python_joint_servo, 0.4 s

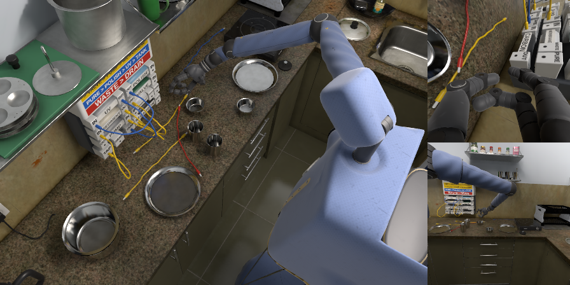R joints 73 58 -102 80 -11 28 73, 931 -361 123, 46 73 -51, 38 36 85, 0, tips 0 -10 169, 15 28 178, -15 -25 120. Torso joints 857. Base. Camera 107 567 1502, 30 -47 -83, -84 -54 0
arm.servo_j([1.273, 1.020, -1.774, 1.393, -0.191, 0.492, 1.267])
arm.gripper.move(0.000)
arm.move_thumb(0.000, -0.010, 0.169)
arm.move_index(0.015, 0.028, 0.178)
arm.move_middle(-0.015, -0.025, 0.120)
torso.move(0.857)
base.move(0.000, 0.000, 0.000)

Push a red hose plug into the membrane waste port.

arm.servo_j([1.364, 1.012, -1.836, 1.400, -0.339, 0.438, 1.213])
arm.move_middle(-0.015, -0.026, 0.119)
